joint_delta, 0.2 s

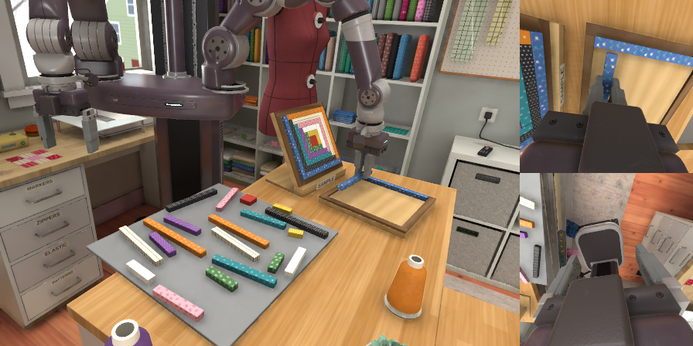R joints -18 13 27 118 0 22 18, 332 -104 861, 0 0 -100, 0 -100 0, 94. L joints 81 37 31 89 -22 22 86, 86 588 767, -12 7 -99, 55 84 0, 15. Torso joints 638. Base. Camera 967 407 1130, -90 -11 -41, -15 99 5

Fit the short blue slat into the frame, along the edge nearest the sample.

L499503504498495493501485 B500500500
